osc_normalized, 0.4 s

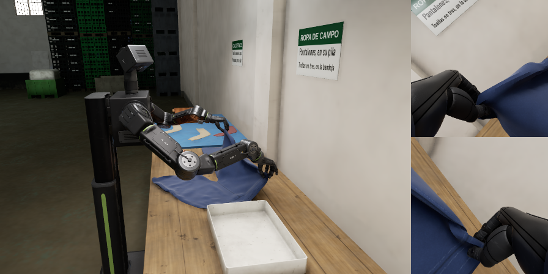R 666 -218 911, 13 5 -99, 94 31 14, 1, tips 13 23 104, 18 36 103, 3 37 104, -10 38 102, -23 71 92. L 557 175 1031, 49 -12 -87, -84 23 -50, 0, tips 14 -30 105, 18 -42 105, 4 -42 106, -10 -39 102, -23 -40 91. Base. Camera 193 -1433 1470, 14 95 -28, 99 -15 -1

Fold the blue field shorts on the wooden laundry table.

[0.006, 0.003, -0.004, 0.000, 0.000, 0.000, 1.00, 0.000, 0.000, 0.000, 0.000, 0.000, 0.000, 0.000, 0.000, 0.000, 0.000, 0.000, 0.000, 0.000, 0.000, 0.000, 0.006, 0.003, -0.004, 0.000, 0.000, 0.000, 1.00, 0.000, 0.000, 0.000, 0.000, 0.000, 0.000, 0.000, 0.000, 0.000, 0.000, 0.000, 0.000, 0.000, 0.000, 0.000, -0.017, -0.007, 0.000]
